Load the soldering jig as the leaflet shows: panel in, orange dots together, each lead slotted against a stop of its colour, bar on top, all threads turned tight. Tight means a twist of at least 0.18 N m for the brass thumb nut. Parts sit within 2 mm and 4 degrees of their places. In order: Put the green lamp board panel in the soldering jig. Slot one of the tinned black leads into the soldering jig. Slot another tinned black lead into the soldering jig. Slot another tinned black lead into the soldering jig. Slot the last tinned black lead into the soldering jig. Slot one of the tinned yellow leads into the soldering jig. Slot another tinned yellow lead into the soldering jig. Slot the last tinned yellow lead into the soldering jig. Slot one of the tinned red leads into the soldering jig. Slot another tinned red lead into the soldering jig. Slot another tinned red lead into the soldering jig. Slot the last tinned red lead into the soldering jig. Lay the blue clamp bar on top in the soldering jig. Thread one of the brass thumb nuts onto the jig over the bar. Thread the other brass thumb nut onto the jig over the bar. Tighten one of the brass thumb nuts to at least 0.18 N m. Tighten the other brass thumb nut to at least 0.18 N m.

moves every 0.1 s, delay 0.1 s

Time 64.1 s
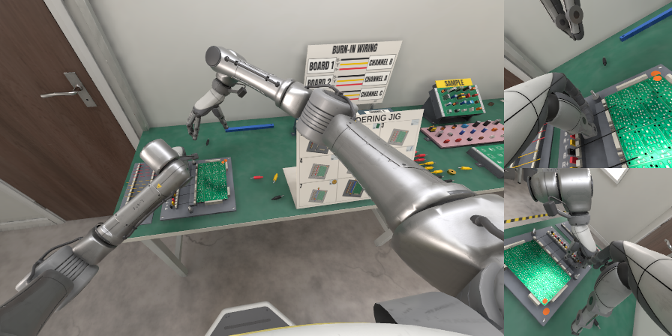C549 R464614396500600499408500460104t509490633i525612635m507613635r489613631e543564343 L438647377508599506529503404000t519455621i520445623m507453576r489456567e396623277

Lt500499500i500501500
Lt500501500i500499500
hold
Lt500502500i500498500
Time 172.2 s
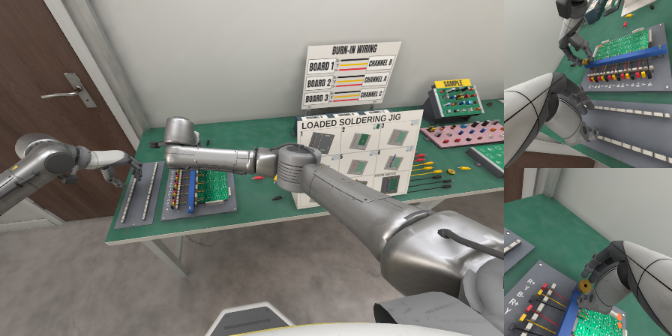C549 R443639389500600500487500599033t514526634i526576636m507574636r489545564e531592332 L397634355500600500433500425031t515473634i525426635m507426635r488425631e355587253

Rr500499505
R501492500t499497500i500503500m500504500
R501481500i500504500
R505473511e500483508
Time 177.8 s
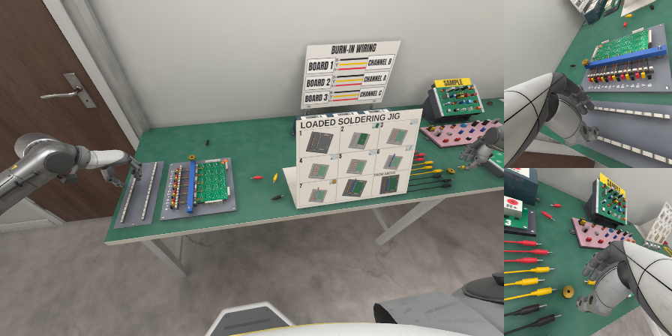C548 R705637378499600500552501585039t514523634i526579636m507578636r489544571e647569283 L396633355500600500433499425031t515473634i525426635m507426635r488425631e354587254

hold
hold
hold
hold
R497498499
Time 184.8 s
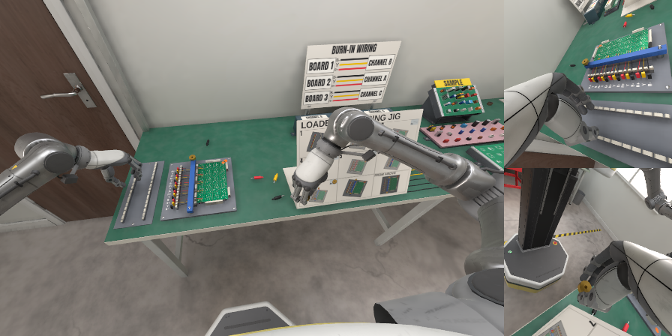C548 R539626333501600500422501438018t515531634i526565636m507566636r489546560e630587303 L397633355500600500433499425031t515473634i525426635m507426635r488425631e355587254

R444509492t499512497
R445509493t499512497
R445509494t499512497
R444509495t499512497
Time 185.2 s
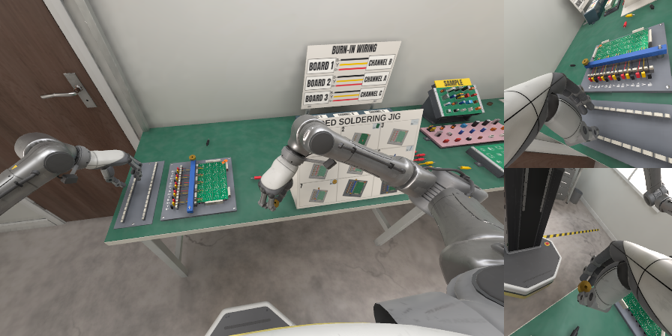C549 R516630330501600500422501438018t515531634i526565636m507566636r489546560e613596314 L397633355500600500433499425031t515473634i525426635m507426635r488425631e355587254

R444508496t499512497
R444507498t499512497
R444507499t499512497
R444506501t499512497
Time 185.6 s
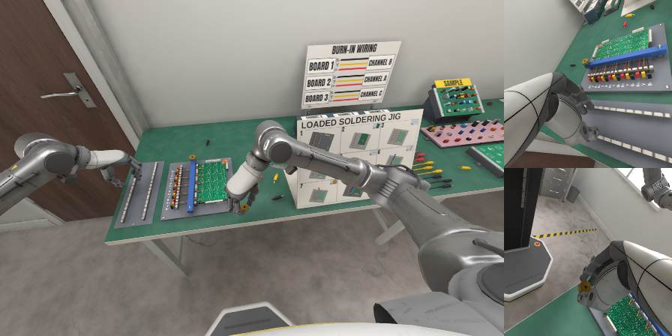C549 R490634329502600500422501438018t515531634i526565636m507566636r489546560e588604324 L397633355500600500433500425031t515473634i525426635m507426635r488425631e355587254

R444504502t499512497
R445502505t499512497
R445501507t499513497
R447500509t499513497
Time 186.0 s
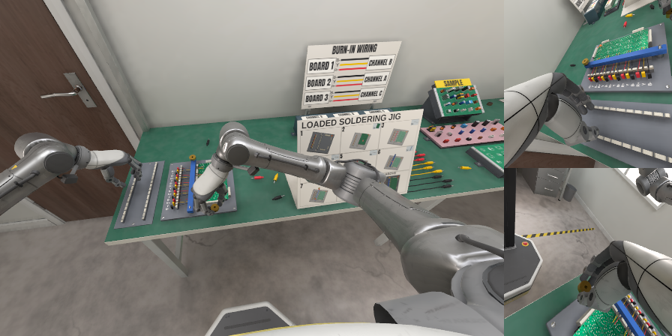C549 R470635330502600500422501438018t515531634i526565636m507566636r489546560e572604329 L397633355500600500433500425031t515473634i525426635m507426635r488425631e355587254

R451500510t499513497i499495499
R464504509t499513497
R479507506t499512496
R492505503t498512496
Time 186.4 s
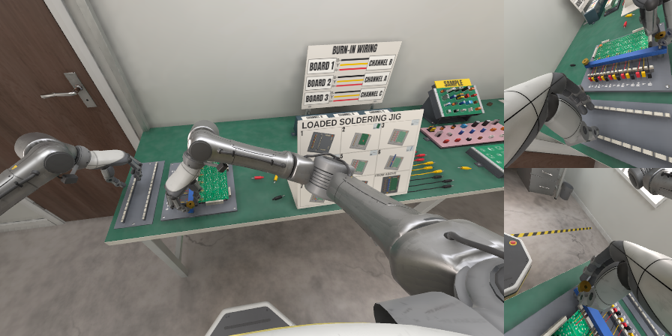C549 R452636333502600500422501438018t515531634i526565636m507566636r489546560e553601331 L397634355500600500434500425031t515473634i525426635m507426635r488425631e355587254

R499501501t498512496
Rt498512497
Rt498512497
Rt498512497
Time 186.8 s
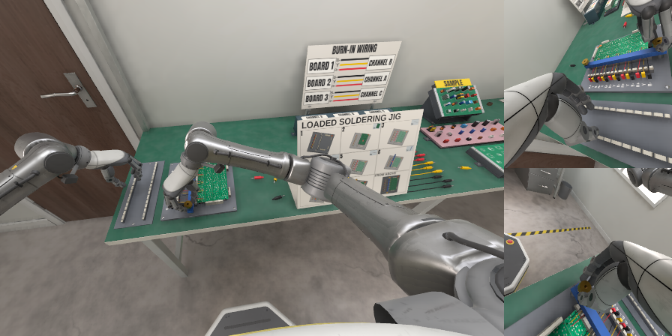C549 R450637334501600500421501438018t515531634i526565636m507566636r489546560e551602331 L397633355500600500433500425031t515473634i525426635m507426635r488425631e355587254

Rt498512497
R502500500t498512497
R503500500t498512497
Rt498512497
R502499499t498512497
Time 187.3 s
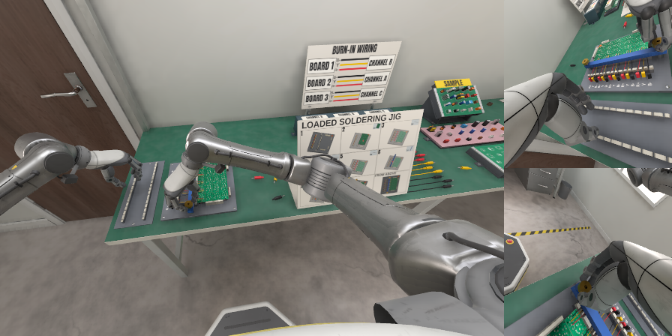C549 R450638334501600500421501438018t515531634i526565636m507566636r489546560e551602331 L397633355500600500433500425031t515473634i525426635m507426635r488425631e355587254

Rt498512497
Rt498512497
R501499499499500501500t498512497
R502498498497499501500t498512497
R502498498496499501500t498512497
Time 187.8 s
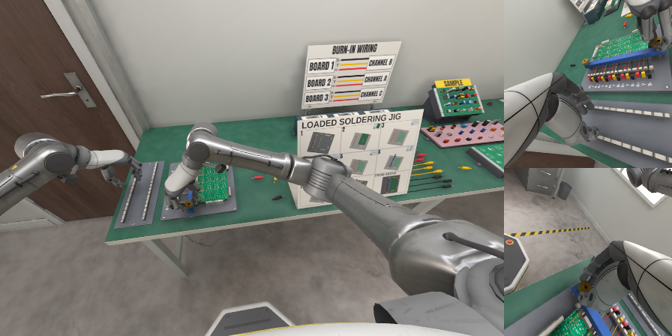C549 R451638334500600499421500438018t515531634i526565636m507566636r489546560e551602330 L397633355500600500433500425031t515473634i525426635m507426635r488425631e355587254

Rt498512497
Rt498512497
Rt498512497
Rt498512497
Rt498512497i499494498
Rt498512497
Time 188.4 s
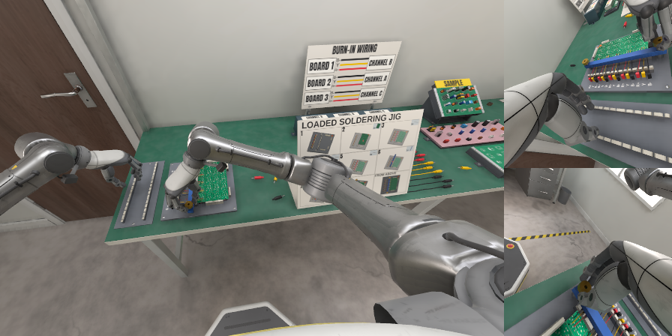C549 R451637334499600496422497438018t515531634i526565636m507566636r489546560e551602330 L397633355500600500433500425031t515473634i525426635m507426635r488425631e355587254

R501500500t498512497
Rt498512497i499495498
R501501499t497512497
R501501499t497512497
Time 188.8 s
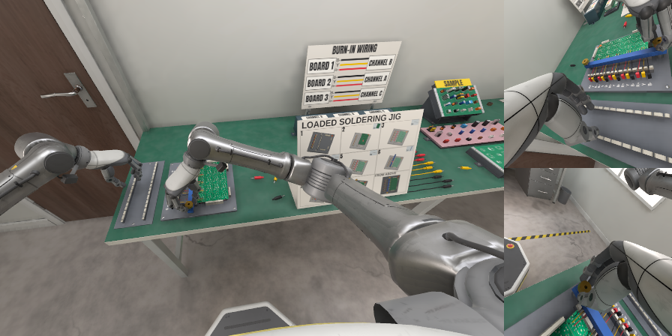C549 R451638334499600496422497438018t515530634i526565635m507565635r489546560e551602330 L397633355500600500433500425031t515473634i525426635m507426635r488425631e355587254

R501502499t497512497
Rt497512497
Rt497512497
Rt497512497
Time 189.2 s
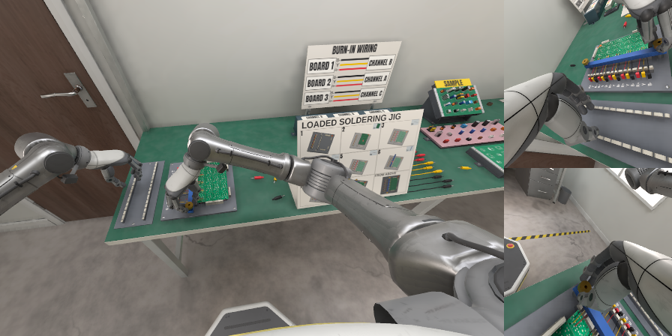C549 R451639334500600496422497438018t515530634i526565635m507565635r489546560e551603330 L397633355500600500433500425031t515473634i525426635m507426635r488425631e355587254

Rt497512497
Rt497512497
Rt497512497
R501500499500511500500t497512497e505509494
R501500500500532500500t497512497
R502500500500550500500t497512497e522535475
R502500500501557500500t497512497
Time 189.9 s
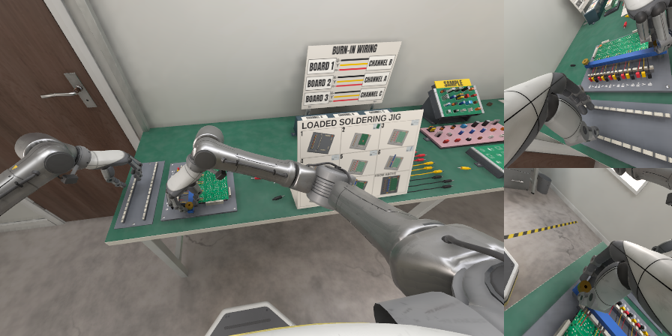C549 R451639334499600496404498471018t515531634i526565635m507565635r489546560e557610325 L397634355500600500433500425031t515473634i525426635m507426635r488425631e355587254

R502500500501559501500t497512497
R502500500501560501500t497511497e494532469
R501499499501549501500t497511497e491517482
R501499499501527501500t497511497
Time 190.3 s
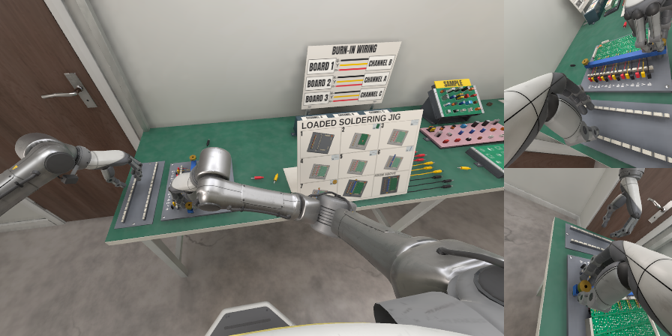C548 R451639335497600498409498541018t515531634i526566636m507566635r489546560e557622315 L397634355500600500433500425031t515473634i525426635m507426635r488425631e355587254

Rt497511497
Rt497512497
Rt497512497
Rt496511497 Lt500501500i500498500
Rt496511497 Lt499508501i500490502m500495501r500504498
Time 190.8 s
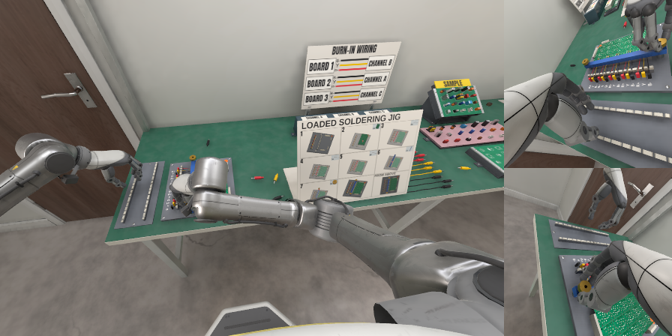C548 R451639335496600499416497554018t515531634i526565636m507565635r489546560e555623313 L397634355500600500433500425031t515473634i525426635m507426635r488425631e355587254

Rt496512497 Lt496520502i500480503m500483502r500519487
Rt496512497 Lt495529500i501470500m500471501r500532464
Rt496512497 Lt496528497i500473497m500469499r501526453
Rt496511497 Lm500479498r501510459
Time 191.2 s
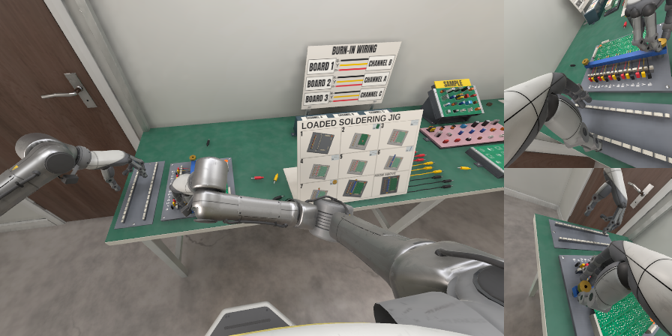C548 R451639335496600499416497554018t515531634i526565636m507565635r489546560e555623313 L397634355500600500433500425081t511497636i526399637m507402637r488454604e355587254

Rt496512497 Lr501498480
Rt496512497 Li500498500r500499491
Rt496512497 Lr500500496
Rt496512497
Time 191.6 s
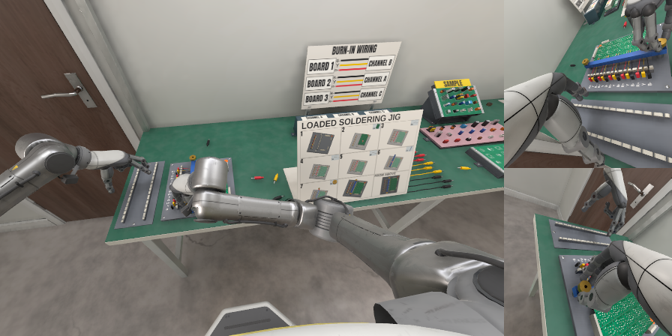C548 R451639335496600499416497554018t515531634i526565636m507565635r489546560e555623313 L397634355500600500433500425104t509510633i525387635m507387635r489457573e355587254

Rt496511497 Le498493503
Rt496511497 Le492475504
Rt496512497 Le489461506
Rt496512497 L501498499e490458507
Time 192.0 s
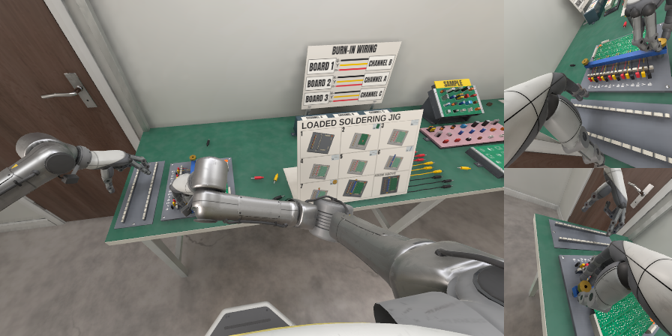C548 R451639335496600499416497554018t515531634i526565636m507565635r489546560e555623313 L397634355500600499433499425104t509510633i525389635m507387635r489457571e354583254

Rt496512497 Le493461508
Rt496511497 Le496463510
Rt496511497 Le498466510
Rt496511497 Le500467512
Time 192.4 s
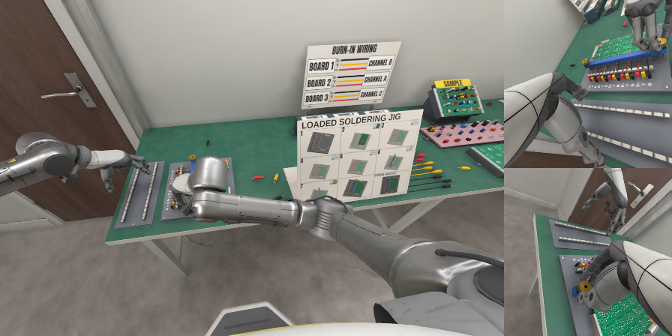C548 R451639335496600499416497554018t515531634i526565636m507565635r489546560e555623313 L397634355500600499433499425104t509510633i525389635m507387635r489457571e350566257

Rt496512497 L502499499e501469512
Rt496511497 Le502471512
Rt496511497e500500500 Le503474512
Rt496511497 Le505475514
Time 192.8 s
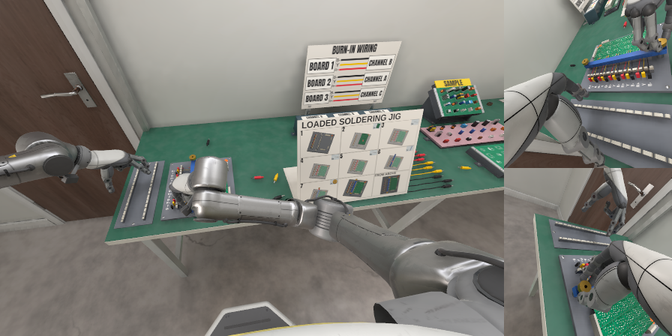C549 R451639335496600499416497554018t515531634i526565636m507565635r489546560e555624313 L397634355500600500434500425104t509510633i525389635m507387635r489457571e350553261

Rt496512497 Le506474514
Rt496511497 Lt501495501i501499500m500502500e507476515
Rt495512497 L507499504500492501500t501492501i500503500m500505500
Rt495511497 L516499510499483501500t502489501i500507500m500508500
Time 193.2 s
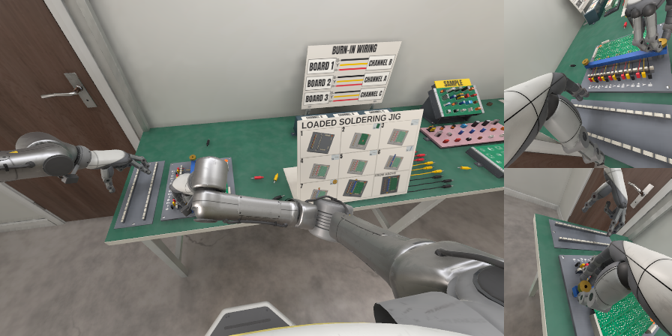C548 R451639335496600499416497554018t515531634i526565636m507565635r489546560e555623313 L397633355500600500434500425102t509507633i526389635m507388635r489457571e352541265

Rt495512497 L526500515500475500500t502489500i500509500m500510500
Rt495512497 L530501519501470500500t502490500i500509500m500510500
Rt495511497 L533501522501466500500t502490500i500510500m500511500
Rt495512497 L535499525501463500500t502490500i500510500m500511500
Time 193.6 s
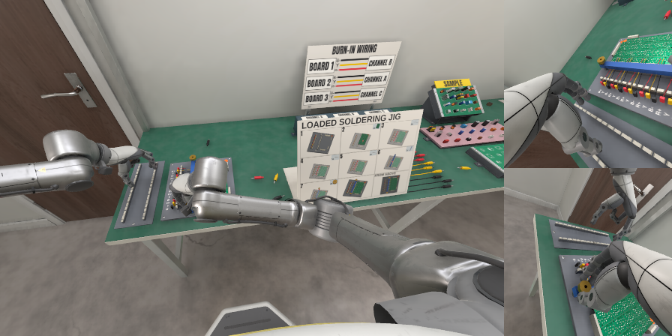C548 R451639335496600499416497554018t515531634i526565636m507565635r489546560e555623313 L409634363500600498471498404073t512492634i525403636m507403635r489457571e354552271

Rt495512496 L537499527502461500500t502489500i500510499m500511500e523538540
Rt495512496 L538499527502460500500t502489500i500510500m500510500e532535548
Rt495511497 L538499527501459501500t502491500i500511500m500510500e540531553
Rt495511497 L538499526501460501500t500498500i500511500m500510500e548527555
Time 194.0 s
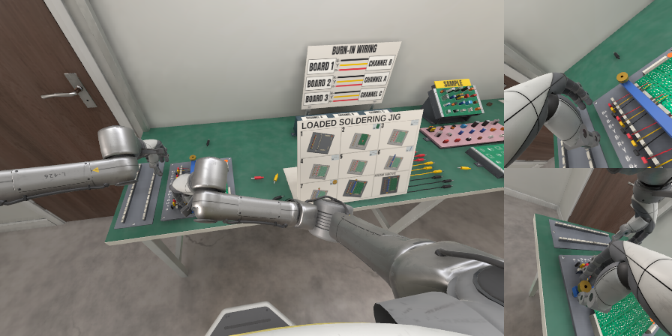C548 R451639335496600500416497554018t515531634i526565636m507565635r489546560e555623313 L423634374501600499526499404046t514478634i525416635m507416635r489457571e366565289

Rt495511497 L538500525500460501500t500493499i500504499m500505499r500499499e555525554
Rt496512497 L538499526500460501500t500502500i500501500m500501500r500499500e561522551
Rt496512497 L535501523500463501500t500499500i500501500m500502500r500500501e562519545
Rt495512497 L530503519500469501500t500495500i500503500m500503500r500500501e556514535
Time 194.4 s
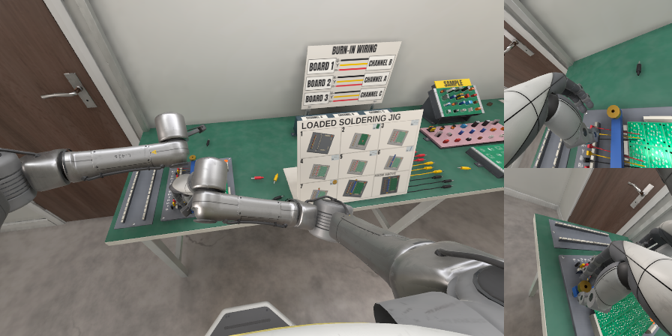C549 R451639334496600500416497554018t515531634i526565636m507565635r489546560e555623313 L435634384501600500568499427039t514476633i525421635m507421635r489456571e382572305

Rt495511497 L521507512500479501500t502479495i499510498m500510497r500500497
Rt495511497 L510512504500490501500t500500501i500501500m500500501r501500500
Rt495511497 L503512500m500497501r500500501
Rt495511497
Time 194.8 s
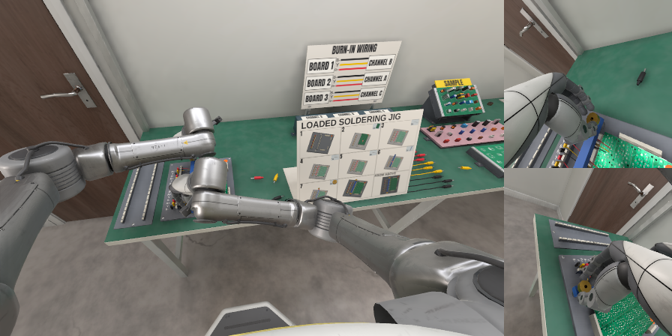C549 R450639334496600499416497554018t515531634i526565636m507565635r489546560e555623312 L442638388500600500584500446026t516468633i525426635m507426635r490457570e398577314

Rt495511497 L501502499
Rt495511497 Lt500501500
Rt495511497
Rt495511497 Lt501494500i500502500m500503500
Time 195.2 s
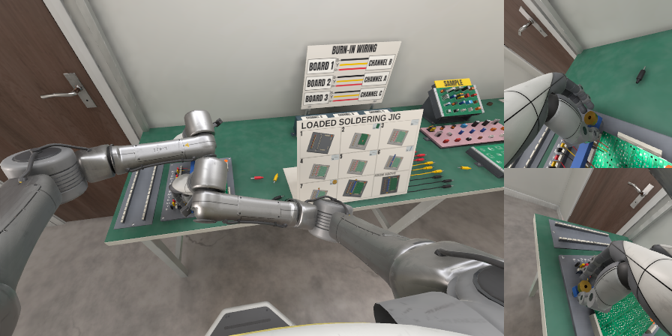C549 R450639334496600499416497554018t515531634i526565636m507565635r489546560e555623313 L442639388500600500584500446035t514475634i525424635m507423635r489456571e399578314

Rt495511497 Li500506500m500507500
Rt495511497 Lt501494500i500509500m500510500
Rt496511497 Lt501495500i500504500m500505500
Rt496511497 Lt501496500i500504500m500504500
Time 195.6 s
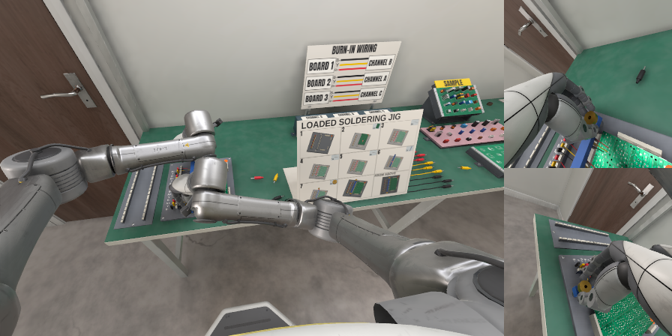C549 R450639334496600499416497554018t515531634i526565636m507565635r489546560e555623313 L442639388500600500584500446022t515469635i525431635m507431635r489456571e399578314

Rt496511497 Lt500497499i500501500m500501499
Rt496511497 Lt500493498i500503499m500504498r500500498
Rt496511497 Lt501489496i499505498m500505497r500500497
R501499499500512498500t496511497e496494506 L501498499500511500500t501489497r500500497
R501500498500533496500t496511497e481493505 L501498499500532500500t501489497i499505499m499506499r500500497
R501500498500549496500t495511497i499494498e470487510 L500498499501548500500t501490498r500500497
